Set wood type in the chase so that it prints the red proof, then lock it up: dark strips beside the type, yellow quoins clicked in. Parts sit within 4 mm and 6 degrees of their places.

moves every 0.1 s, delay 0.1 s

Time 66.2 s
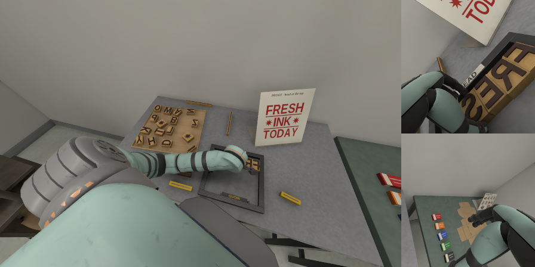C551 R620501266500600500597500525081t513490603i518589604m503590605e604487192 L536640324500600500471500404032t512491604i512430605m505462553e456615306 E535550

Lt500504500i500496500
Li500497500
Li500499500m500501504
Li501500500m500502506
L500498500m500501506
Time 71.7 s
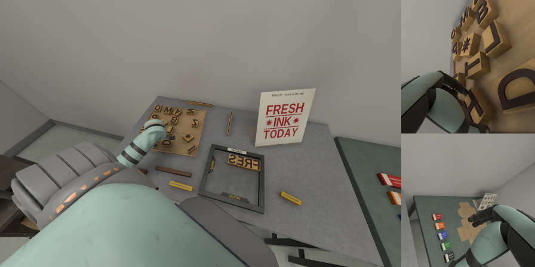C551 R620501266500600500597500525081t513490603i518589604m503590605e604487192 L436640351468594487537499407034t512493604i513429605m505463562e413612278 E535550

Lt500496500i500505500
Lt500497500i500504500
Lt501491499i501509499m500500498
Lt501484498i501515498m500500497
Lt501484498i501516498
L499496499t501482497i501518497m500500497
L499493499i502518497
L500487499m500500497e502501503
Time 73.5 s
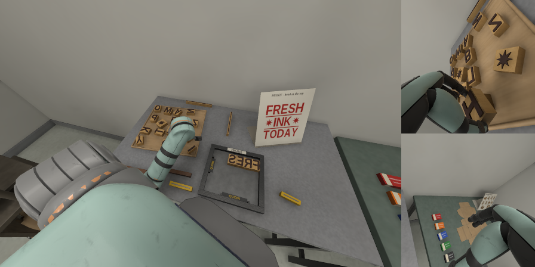C551 R620501266500600500597500525081t513490603i518589604m503590605e604487192 L469627342467594490530500405030t513490604i513433605m505462553e445624278 E535550

L552497485500504499500
L550498486500505499500
L548499486500508499500
L544502487500512499500e513498505
L541505488500516500500
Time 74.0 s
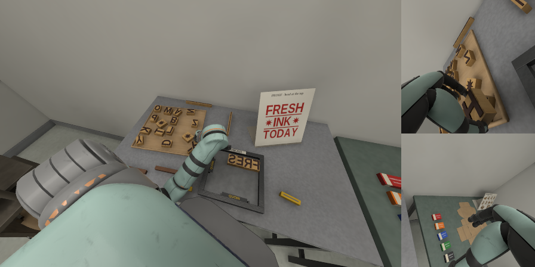C551 R620501266500600500597500525081t513490603i518589604m503590605e604487192 L497626335466594494519501402030t513490604i513433605m505462553e465624275 E535550

L538506488499518500500
L537506488499519499500
L536507489500519498500
L534507490500518499500e499497520
L528505492499514499500e501496519
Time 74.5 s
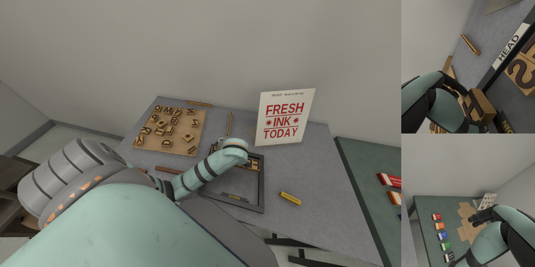C551 R620501266500600500597500525081t513490603i518589604m503590605e604487192 L517630329465594505488501401030t513490604i513433605m505462553e467623281 E535550

L518503494499510499500e501497513
L508501497499506499500
hold
L499499500
hold
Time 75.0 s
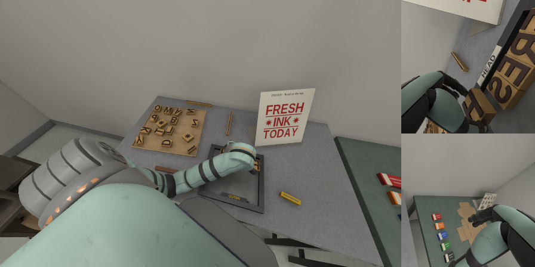C551 R620501266500600500597500525081t513490603i518589604m503590605e604487192 L526632326467594510472500404030t513490604i513433605m505462553e467622287 E535550

hold
hold
hold
L498499500
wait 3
L498504500
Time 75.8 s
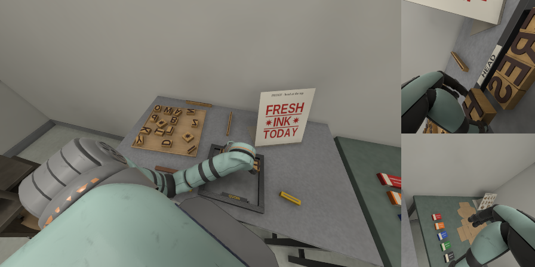C551 R620501266500600500597500525081t513490603i518589604m503590605e604487192 L526632327467594510472500404030t513490604i513433605m505462553e467622287 E535550

L498510501
L499513501
L499513500
L499510499
L499507499
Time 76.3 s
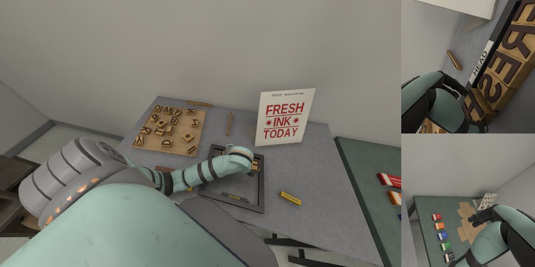C551 R620501266500600500597500525081t513490603i518589604m503590605e604487192 L526638327467594510472500404030t513490604i513433605m505462553e464622289 E535550

L501503499
L503500498
hold
L501498499
hold
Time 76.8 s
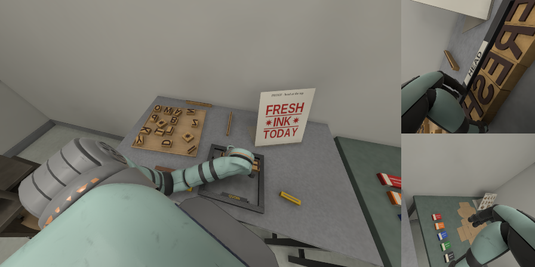C551 R620501266500600500597500525081t513490603i518589604m503590605e604487192 L527640326467594510472500404030t512490604i513433605m505462553e464622290 E535550

hold
L498499500t501487498i501513498
Lt500495500i500505500
Lt500501500i500499500
Lt500501500i500499500
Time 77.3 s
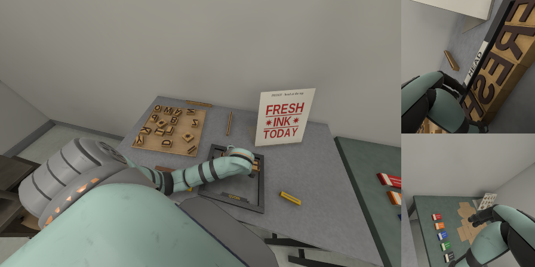C551 R620501266500600500597500525081t513490603i518589604m503590605e604487192 L527640326467594510472500404031t512490604i513432605m505462553e464621290 E535550

Lt500502500i500498500
Lt500502500i500498500
Lt500504500i500496500
Lt500503500i500497500m500501502
Lm500501505
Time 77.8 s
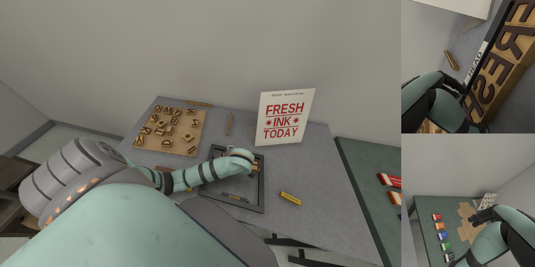C551 R620501266500600500597500525081t513490603i518589604m503590605e604487192 L527640326467594510472500404037t512494604i513428605m505462553e464621290 E535550

hold
L499498500t501500500m500500505
L499495500m500500505
L499491500
L498484502
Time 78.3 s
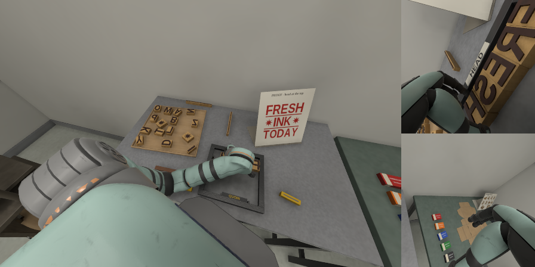C551 R620501266500600500597500525081t513490603i518589604m503590605e604487192 L527639327467594510472500404038t513495604i513427605m505463561e465621289 E535550

L496479506501500499500e505499502
L493481517501500498500e499497512
L489484529501500497500e492495522
L485489539502500495500e482491531
L482493546502500494500e474488536
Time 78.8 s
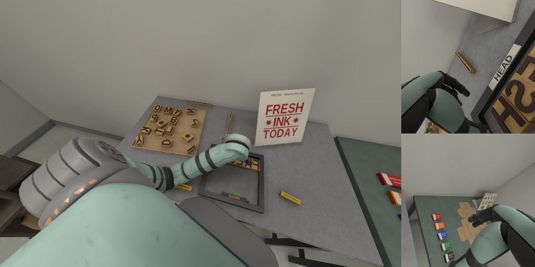C551 R620501266500600500597500525081t513490603i518589604m503590605e604487192 L524630336471595511472502404038t513495604i513427605m505463562e465620294 E535550

L481493549502500494500e471484537
L481493549503500494500e471481535
L482493549503500494500e471479533
L482494548502501494500e472478529
L482495548502501494500e474477524
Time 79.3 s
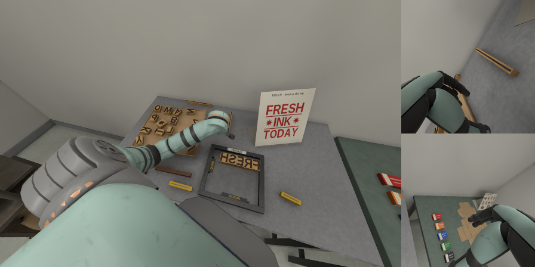C552 R620501266500600500597500525081t513490603i518589604m503590605e604487192 L515627364481597515473509404038t513495604i513427605m505463562e450611312 E535550

L482497548503500494500e476478520
L481500548503500494500
L481503548502501494500
L482504548502501494500
L482504548503501494500
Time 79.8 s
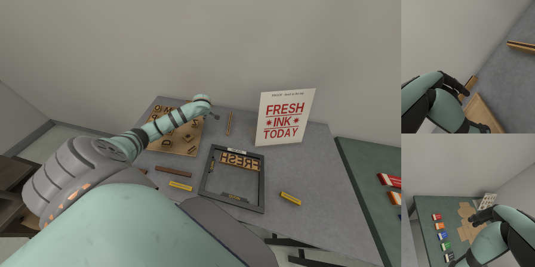C552 R620501266500600500597500525081t513490603i518589604m503590605e604487192 L505628391492598518473515405038t513495604i513427605m505463562e438600323 E535550

L482505548503501494500
L483505547503501494500
L484505545503501494500
L485505540502501495500
L489503528502501496500
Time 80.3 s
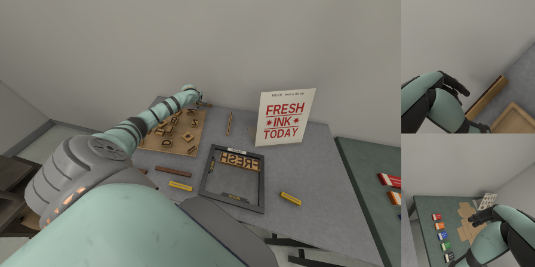C552 R620501266500600500597500525081t513490603i518589604m503590605e604487192 L497630418504597522474522406038t513495604i513427605m505463562e438591330 E535550

L493502516
L497501506
hold
hold
L500499499
L500499499
